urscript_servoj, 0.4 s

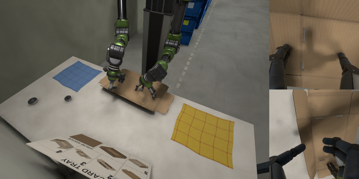R joints -33 25 82 -15 -81 -150, 553 67 101, -18 -1 -98, -98 -3 18, 40, tips 0 -29 129, 12 28 130, -12 28 130. L joints 10 -1 101 40 -101 91, 454 215 16, 1 1 -100, 6 -100 -1, 126, tips 0 75 145, 12 -74 146, -12 -74 146. Torso joints 652. Base. Camera 947 469 693, -54 -37 -76, -55 83 -2
servoj([-0.5775, 0.4296, 1.4397, -0.2681, -1.4205, -2.6204]) # right
rq_move(175) # right
set_thumb([0.000, -0.029, 0.129]) # right
set_index([0.012, 0.028, 0.130]) # right
set_middle([-0.012, 0.028, 0.130]) # right
servoj([0.1705, -0.0206, 1.7617, 0.7026, -1.7695, 1.5894]) # left
rq_move(0) # left
set_thumb([0.000, 0.075, 0.145]) # left
set_index([0.012, -0.074, 0.146]) # left
set_middle([-0.012, -0.074, 0.146]) # left
set_torso([0.652])
set_base([0.000, 0.000, 0.0000])

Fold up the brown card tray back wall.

servoj([-0.5429, 0.5294, 1.2179, -0.2193, -1.3494, -2.6272]) # right
set_index([0.012, 0.027, 0.130]) # right
servoj([0.1740, -0.0203, 1.7332, 0.7047, -1.7532, 1.5715]) # left
rq_move(17) # left
set_thumb([0.000, 0.069, 0.148]) # left
set_index([0.012, -0.069, 0.149]) # left
set_middle([-0.012, -0.064, 0.149]) # left
set_torso([0.651])
